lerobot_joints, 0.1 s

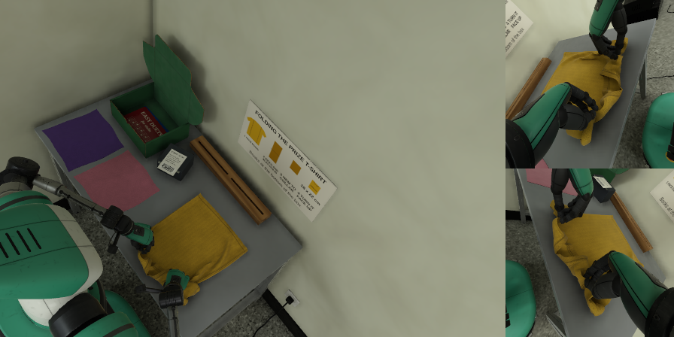R joints 16 54 -50 131 33 -59 24, 319 -91 51, -8 -1 -100, 76 65 -6, 0, tips 16 49 121, 22 58 126, 4 55 125, -12 51 122, -28 53 109. L joints 24 58 -58 133 33 -59 30, 315 89 61, -8 0 -100, -77 64 7, 0, tips 17 -48 122, 27 -56 125, 4 -54 125, -12 -50 122, -27 -52 109. Torso joints 323. Base. Camera 45 -425 1534, 48 31 -82, 74 -64 19
{"right_j1.pos": 16.0, "right_j2.pos": 54.3, "right_j3.pos": -50.1, "right_j4.pos": 131.0, "right_j5.pos": 32.6, "right_j6.pos": -59.5, "right_j7.pos": 23.8, "right_grip.pos": 0, "right_thumb_x.pos": 16.3, "right_thumb_y.pos": 48.5, "right_thumb_z.pos": 121.1, "right_index_x.pos": 22.0, "right_index_y.pos": 58.4, "right_index_z.pos": 126.0, "right_middle_x.pos": 4.1, "right_middle_y.pos": 54.7, "right_middle_z.pos": 125.1, "right_ring_x.pos": -12.3, "right_ring_y.pos": 50.7, "right_ring_z.pos": 121.7, "right_little_x.pos": -27.5, "right_little_y.pos": 52.6, "right_little_z.pos": 109.0, "left_j1.pos": 23.6, "left_j2.pos": 57.7, "left_j3.pos": -57.6, "left_j4.pos": 133.0, "left_j5.pos": 32.8, "left_j6.pos": -58.6, "left_j7.pos": 30.2, "left_grip.pos": 0, "left_thumb_x.pos": 17.4, "left_thumb_y.pos": -48.0, "left_thumb_z.pos": 121.6, "left_index_x.pos": 26.8, "left_index_y.pos": -55.9, "left_index_z.pos": 125.4, "left_middle_x.pos": 4.3, "left_middle_y.pos": -54.1, "left_middle_z.pos": 124.6, "left_ring_x.pos": -12.4, "left_ring_y.pos": -50.1, "left_ring_z.pos": 121.6, "left_little_x.pos": -27.4, "left_little_y.pos": -52.0, "left_little_z.pos": 109.0, "t1.pos": 322.6, "forward.pos": 0.0, "left.pos": 0.0, "turn_left.pos": 0.0}

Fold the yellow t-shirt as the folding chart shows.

{"right_j1.pos": 13.2, "right_j2.pos": 54.2, "right_j3.pos": -49.7, "right_j4.pos": 131.0, "right_j5.pos": 29.6, "right_j6.pos": -60.9, "right_j7.pos": 29.0, "right_grip.pos": 0, "right_thumb_x.pos": 19.1, "right_thumb_y.pos": 71.3, "right_thumb_z.pos": 108.2, "right_index_x.pos": 19.9, "right_index_y.pos": 39.0, "right_index_z.pos": 117.9, "right_middle_x.pos": 4.7, "right_middle_y.pos": 46.4, "right_middle_z.pos": 120.9, "right_ring_x.pos": -12.3, "right_ring_y.pos": 50.6, "right_ring_z.pos": 121.7, "right_little_x.pos": -27.5, "right_little_y.pos": 52.5, "right_little_z.pos": 109.0, "left_j1.pos": 20.9, "left_j2.pos": 57.8, "left_j3.pos": -57.4, "left_j4.pos": 133.0, "left_j5.pos": 30.0, "left_j6.pos": -60.1, "left_j7.pos": 35.5, "left_grip.pos": 1, "left_thumb_x.pos": 19.3, "left_thumb_y.pos": -70.8, "left_thumb_z.pos": 108.3, "left_index_x.pos": 19.9, "left_index_y.pos": -38.7, "left_index_z.pos": 117.8, "left_middle_x.pos": 4.8, "left_middle_y.pos": -46.2, "left_middle_z.pos": 121.3, "left_ring_x.pos": -12.5, "left_ring_y.pos": -50.5, "left_ring_z.pos": 121.6, "left_little_x.pos": -27.5, "left_little_y.pos": -52.8, "left_little_z.pos": 109.0, "t1.pos": 322.6, "forward.pos": 0.0, "left.pos": 0.0, "turn_left.pos": 0.0}
